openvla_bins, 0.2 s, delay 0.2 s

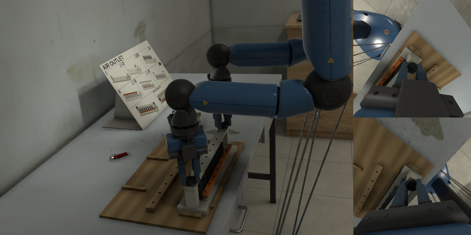R 151 18 1279, 10 92 38, 90 -25 36, 25. L 34 152 994, 10 91 39, -98 15 -10, 25. Base. Camera 645, -10 -91 -39

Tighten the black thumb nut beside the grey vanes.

128 128 128 137 206 162 0 128 128 128 137 207 162 0 128 128 128
